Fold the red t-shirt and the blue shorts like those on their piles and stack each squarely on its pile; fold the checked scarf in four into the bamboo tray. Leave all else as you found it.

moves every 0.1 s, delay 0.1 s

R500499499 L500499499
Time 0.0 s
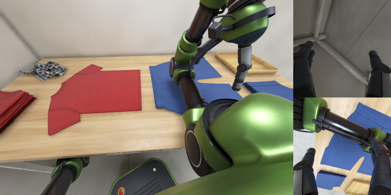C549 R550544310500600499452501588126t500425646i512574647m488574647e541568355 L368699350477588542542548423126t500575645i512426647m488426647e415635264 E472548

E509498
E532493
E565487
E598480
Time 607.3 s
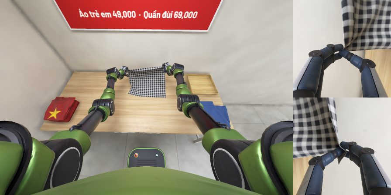C558 R541666444465526590490404525000t500497641i512504644m488504643e557621312 L446672439532526591491596475000t500503641i512494644m488495644e438626306 E500557

hold
hold
hold
hold
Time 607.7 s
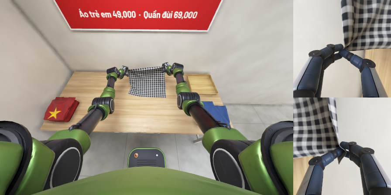C558 R541667445465527590490404526000t500497641i512504644m488504643e557619314 L446672440532527591491596475000t500503641i512494644m488495644e438624308 E500557

hold
hold
R500497497
hold
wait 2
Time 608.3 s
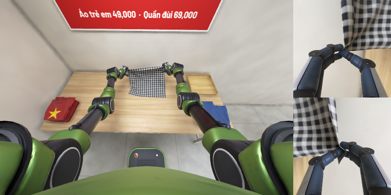C558 R541667445465528590490404526000t500497641i512504644m488504643e557619314 L446672439532527591491596475000t500503641i512494644m488495644e438624308 E500557

hold
R501496494501500500500 L501495494
R501492489 L501489489501500500500
R502487481502499501500 L502481482502500499500
R502481474503499501500 L502474476503501499500
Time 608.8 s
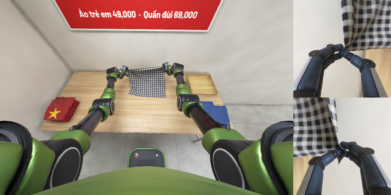C558 R541665443465527590490404525000t500497641i512504644m488504643e557621312 L446671438532527591491596475000t500503641i512494644m488495644e438626306 E500557

R503477466504498501500 L502468469504501499500
R503473462505498502500 L502464465504502499500
R503471459506498502500 L502462462505502498500
R503470459506498502500 L503461461505502498500
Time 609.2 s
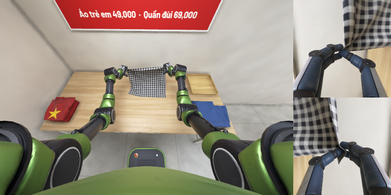C558 R542658434463523590491403521000t500497641i512504644m488504643e557632302 L447661429533523592492597478000t500503641i512494644m488495644e438635297 E500557

R503470459506499502500 L503461460505501498500
R502469459505499502500 L503461460505501498500
R502469458505499502500 L502461459506501498500
R502468458505499502500 L502462459506501498500
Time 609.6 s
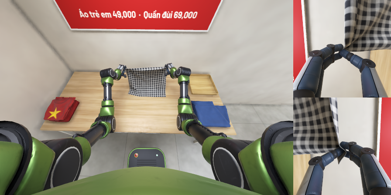C558 R543649421462517591493401516000t500497641i512504644m488504643e558641290 L448649417534518592494598483000t500503641i512494644m488495644e439643286 E500557

R502468458506500502500 L502462458506500498500
R502468458506500502500 L502463459505500498500
R502470461505500502500 L502466461505500498500
R502473465504499502500 L501470465504501498500
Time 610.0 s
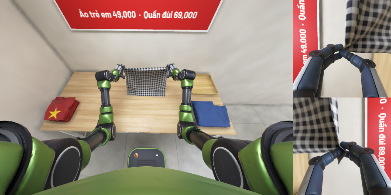C558 R544639408462511592495401510000t500497641i512504644m488504643e558647280 L448637404535512593496599489000t500503641i512494644m488495644e440648277 E500557

R501478472 L501476471503501498500
R500483479503500501500 L500482479503500499500
R500489487 L500489487
L500494493
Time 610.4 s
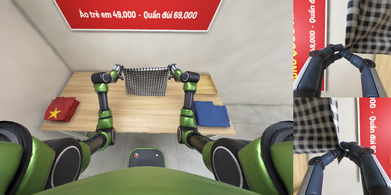C558 R544632400461508592497400507000t500497641i512504644m488504643e558650274 L449629396535508593497600492000t500503641i512494644m488495644e440650271 E500557

hold
hold
hold
hold
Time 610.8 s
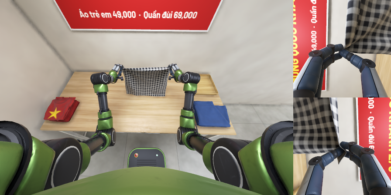C558 R545631399461507592497400506000t500497641i512504644m488504643e558650273 L449629395535507593497600493000t500503641i512494644m488495644e440651270 E500557

R500499498
hold
hold
hold
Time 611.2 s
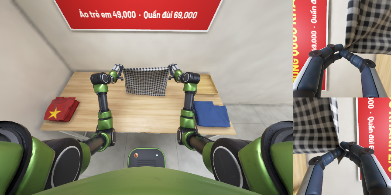C558 R545631399461507592497400506000t500497641i512504644m488504643e558650273 L449628395535507593497600493000t500503641i512494644m488495644e440651270 E500557

R500500499 L500502499500501500500
R500501500500499500500 L500506500
R500504502499499500500 L499512501
R499506503 L499516503499500500500
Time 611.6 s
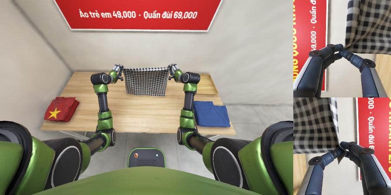C558 R544631399461507592497400506000t500497641i512504644m488504643e558650273 L449630395536507593497600493000t500503641i512494644m488495644e440651270 E500557

R499509505498500500500 L498520505
R498511507498500499500 L498523507498500501500
R498513509498500499500 L498524510
R498515510498500499500 L498524512498501501500
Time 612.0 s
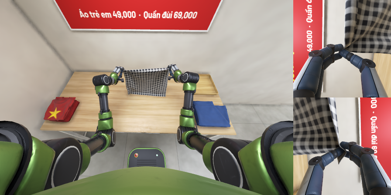C558 R544634401461509591497400508000t500497641i512504644m488504643e558650274 L448636397536509593497600492000t500503641i512494644m488495644e440651269 E500557

R498515511498500499500 L498522514498500501500
R498514510498500499500 L498519513498500501500
R499512509 L499515511
R499509506 L499510508
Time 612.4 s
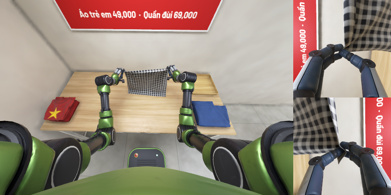C558 R543640405461511591496401510000t500497641i512504644m488504643e558649276 L448644401536511593496599490000t500503641i512494644m488495644e440650271 E500557

R500506504499500500500 L500506505499500500500
R500502501 L500502502
hold
hold
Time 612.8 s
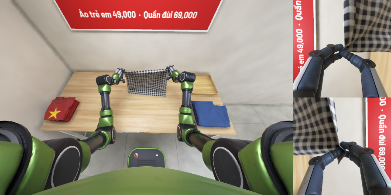C558 R543642406461512591496401511000t500497641i512504644m488504643e558648277 L447646403536512593496599489000t500503641i512494644m488495644e439650272 E500557

hold
hold
hold
R500499499
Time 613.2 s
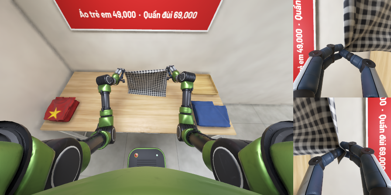C558 R543642406461512591496401512000t500497641i512504644m488504643e558648277 L447646403536512593496599488000t500503641i512494644m488495644e439650273 E500557

hold
hold
hold
hold
hold
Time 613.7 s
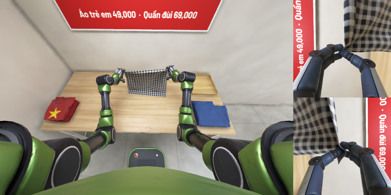C558 R543642406461512591496401512000t500497641i512504644m488504643e558648277 L447646403536512593496599488000t500503641i512494644m488495644e439650273 E500557

L500499498
R500500497 L500499497 B502500500
R500500495 L500499494 B504500500
R500500493 L500499493 B505500500
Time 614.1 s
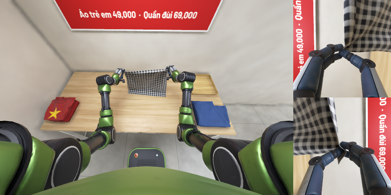C558 R543642406461512591496401511000t500497641i512504644m488504643e558648277 L447646403536512593496599488000t500503641i512494644m488495644e439650273 E500557

R500500491 L500500491 B507500500
R501499488 L500499488 B509500500
R501499486 L500499486 B510500500
R500499484 L500499484 B511500500
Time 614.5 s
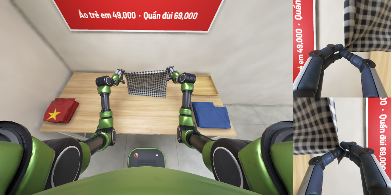C558 R543642404461512591496401512000t500497641i512504644m488504643e558649275 L447646400536512593496599488000t500503641i512494644m488495644e440651270 E500557

R500499482 L500500482 B513500500
R500499480 L500499480 B514500500
R500499480 L500500480 B514500500
R500500478 L500499479 B515500501
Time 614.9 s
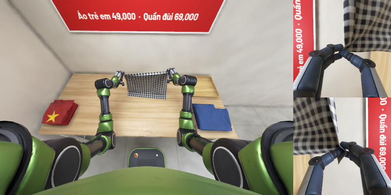C558 R543642398461512591495401512000t500497641i512504644m488504643e558651270 L448646395536512593496599488000t500503641i512494644m488495644e440652265 E500557

R500499477 L500499477 B516500501
R500499476 L500499476 B516500500
R500499476 L500499476 B516501500
R501499476 L500499476 B517501500
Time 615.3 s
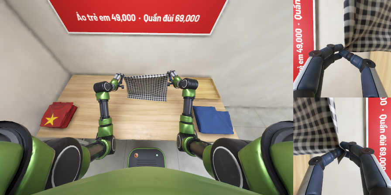C558 R543642391461512591495401512000t500497641i512504644m488504643e557653264 L448646388536512593496599488000t500503641i512494644m488495644e441654259 E500557

R500499476 L500499476 B516500500
R500500477 L500500477 B515500500
R501500478 L501499478 B515500500
R501499478 L500499478 B515500500
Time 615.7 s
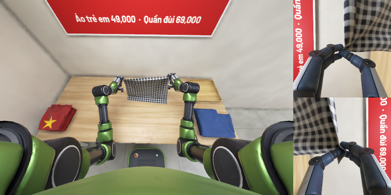C558 R544642384461513591496401512000t500497641i512504644m488504643e557655258 L448646381536512593496599488000t500503641i512494644m488495644e442655253 E500557

R500499480 L500499480 B513500500
R500499482 L500499482 B512500500
R500499483 L500499483 B511500500
R500499484 L500499484 B510500500
